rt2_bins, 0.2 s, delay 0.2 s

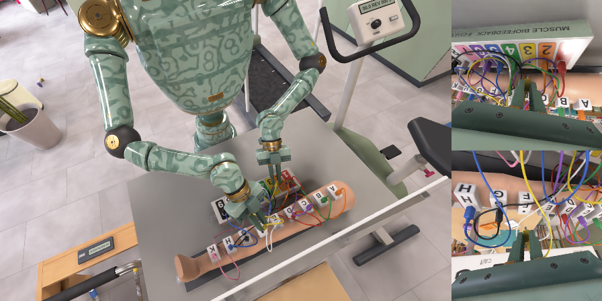R 596 -56 186, 62 23 -75, -39 92 -4, 11. L 471 77 114, 64 -17 -75, 30 95 4, 11. Base. Camera 716 -163 825, -52 15 -84, 40 91 -9

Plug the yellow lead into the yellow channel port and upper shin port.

0 128 128 127 130 128 127 255 128 128 127 127 127 129 255 128 128 128
